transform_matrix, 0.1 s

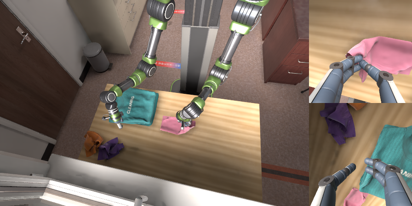R 635 -422 945, 7 0 -100, -86 -50 -6, 20, tips 0 -19 145, 12 18 147, -12 18 147. L 535 -3 870, 0 17 -99, -1 -99 -17, 0, tips 0 5 146, 12 -4 147, -12 -4 147. Base. Camera 951 5 2022, -41 -19 -89, -21 97 -11
right matrix: 0.501 -0.863 0.069 0.635 -0.865 -0.502 0.000 -0.422 0.035 -0.060 -0.998 0.945; gripper: 0.020; thumb: 0.000 -0.019 0.145; index: 0.012 0.018 0.147; middle: -0.012 0.018 0.147
left matrix: 1.000 -0.008 -0.003 0.535 -0.007 -0.985 0.172 -0.003 -0.004 -0.172 -0.985 0.870; gripper: 0.000; thumb: 0.000 0.005 0.146; index: 0.012 -0.004 0.147; middle: -0.012 -0.004 0.147
base: 0.000 0.000 0.000

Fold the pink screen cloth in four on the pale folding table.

right thumb: 0.000 -0.020 0.146; middle: -0.012 0.019 0.147
left matrix: 1.000 -0.007 0.003 0.535 -0.007 -0.991 0.137 0.006 0.002 -0.137 -0.991 0.858; thumb: 0.000 -0.028 0.124; index: 0.012 0.020 0.132; middle: -0.012 0.021 0.133
